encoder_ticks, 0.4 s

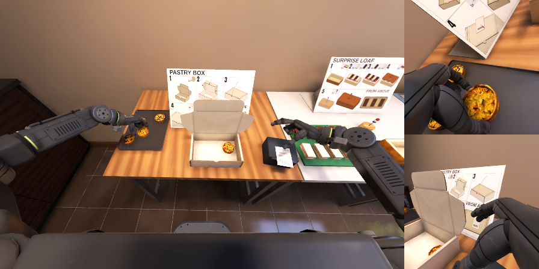R joints -11 59 12 104 121 -55 -15, 442 -300 170, -4 78 -62, 93 25 26, 81, tips 13 -11 103, 20 89 104, 5 90 105, -8 34 56, -18 33 50. L joints 69 63 -88 85 104 -39 -23, 550 301 60, -8 -11 -99, -81 58 0, 33, tips 13 -8 105, 13 -70 106, 5 -37 56, -8 -34 51, -18 -33 46. Torso joints 744. Base. Head 0 53. Camera 128 0 586, 61 0 -80, 0 -100 0
1919,2724,2181,3235,3427,1427,1874,81,13,-11,103,20,89,104,5,90,105,-8,34,56,-18,33,50,2834,2766,1044,3019,3229,1607,1787,33,13,-8,105,13,-70,106,5,-37,56,-8,-34,51,-18,-33,46,744,0,0,2048,2048,2647

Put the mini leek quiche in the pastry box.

1920,2724,2180,3235,3427,1427,1875,81,13,-10,103,20,89,104,6,90,105,-8,33,56,-18,33,50,2904,2783,976,3319,2833,1605,2345,18,13,-20,104,14,-59,105,5,-37,53,-8,-34,48,-17,-34,44,744,0,0,2048,2048,2647
